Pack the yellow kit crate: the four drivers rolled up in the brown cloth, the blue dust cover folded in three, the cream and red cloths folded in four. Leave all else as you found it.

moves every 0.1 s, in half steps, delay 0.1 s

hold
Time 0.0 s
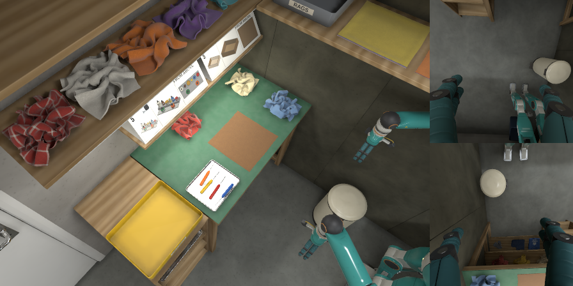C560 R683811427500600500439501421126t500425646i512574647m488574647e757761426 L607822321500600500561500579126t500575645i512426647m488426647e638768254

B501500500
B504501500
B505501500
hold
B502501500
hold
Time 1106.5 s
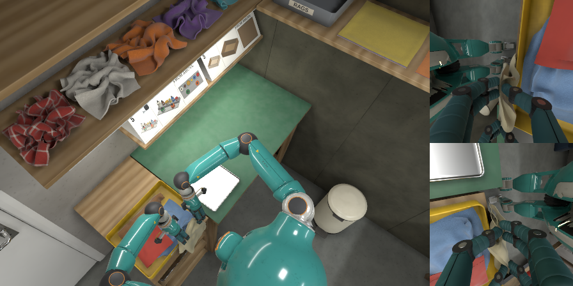C560 R489832348526589463566456439000t500493643i512505645m488508646e538766405 L471832326539590480430543557001t500509644i512490646m488491645e433748271

R477498518 L477500518
R476498520502500501500 L477498518502500501500
R477498518 L477498518
R478500516 L476498517
R479500515 L481498513
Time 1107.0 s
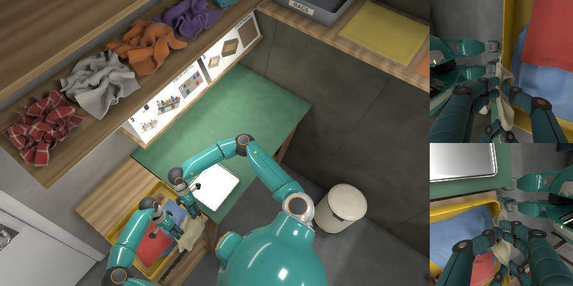C560 R482831353525590463566456439000t500493643i512505645m488508646e535766403 L465831331539590480430543557001t500509644i512490646m488491645e434750273

R485498511 L487498511
R494498505 L494500505
hold
hold
hold
R496498502 L495498504502500501500
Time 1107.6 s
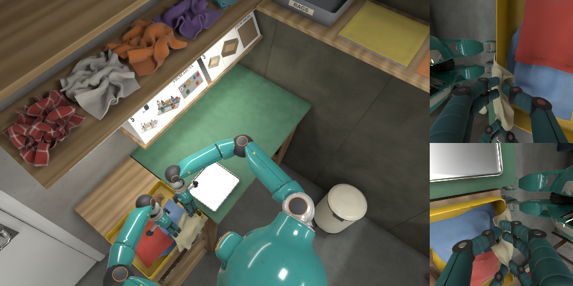C560 R480831355525590463566456439000t500493643i512505645m488508646e534766402 L463831332539590480430543557001t500509644i512490646m488491645e434751275

R491496506502500501500 L491496506e502490504
R487494508 L487492508e504490505
R483494510 L484492508
R482492512500500503500 L482492512500500503500
R482494512 L482494512
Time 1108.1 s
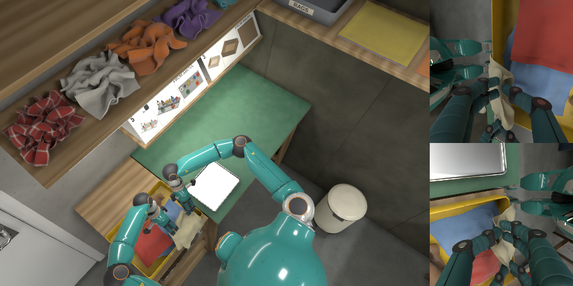C560 R476830357524590464567457439000t500493643i512505645m488508646e532765401 L459830334538591481429542557001t500509644i512490646m488491645e435749276

R482494512 L482492512502498501500
R482494512502500501500 L482494512502498501500
R482496512 L480496510
R482496512502500501500 L482496512500500503500
R481496513503500502500 L482496514502500504500
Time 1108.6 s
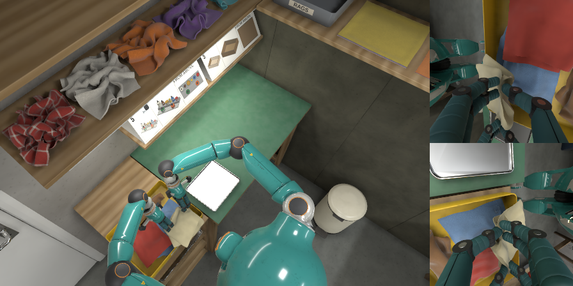C560 R472828360523591465567459438000t500493643i512505645m488508646e530765399 L454828338537591482428540557001t500509644i512490646m488491645e436750278

R482496514 L482496514
R482498514500500503500 L481498513502500501500
R482500512500500503500 L482500512502500501500t500485493
R486500509 L486500509
R490500507502500501500 L490500507502500501500
